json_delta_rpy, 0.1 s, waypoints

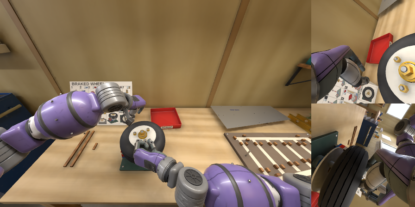R 425 44 988, 96 12 -24, -12 99 0, 9, tips 15 30 124, 15 64 126, 7 43 74, -10 40 66. L 555 94 1029, 33 23 -92, -75 65 -11, 9, tips 15 -30 125, 15 -64 125, 6 -44 74, -10 -40 66. Base. Head 0 34. Camera 165 0 1358, 83 0 -57, 0 -100 0

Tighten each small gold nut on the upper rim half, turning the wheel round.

{"right": {"position": {"x": 0.7, "y": 0.3, "z": 0.1}, "rotation": {"roll": 0.0, "pitch": 0.0, "yaw": 0.2}, "grip": 0.10, "thumb": {"thumb_x": -0.3, "thumb_y": -0.2, "thumb_z": -0.2}, "index": {"index_x": 0.0, "index_y": -0.3, "index_z": -0.8}, "middle": {"middle_x": 0.0, "middle_y": 0.0, "middle_z": 0.1}, "ring": {"ring_x": 0.0, "ring_y": 0.0, "ring_z": 0.2}}, "left": {"position": {"x": -0.8, "y": 1.2, "z": 0.0}, "rotation": {"roll": -0.5, "pitch": -0.1, "yaw": 0.0}, "grip": 0.09, "thumb": {"thumb_x": -0.5, "thumb_y": 0.6, "thumb_z": -0.1}, "index": {"index_x": -0.4, "index_y": -0.4, "index_z": -0.1}, "middle": {"middle_x": -0.2, "middle_y": -0.1, "middle_z": -0.4}, "ring": {"ring_x": 0.0, "ring_y": 0.0, "ring_z": 0.1}}, "base": {"forward": -0.2, "left": -0.1, "turn_left": 0.0}, "head": {"pan": -0.4, "tilt": -0.1}}
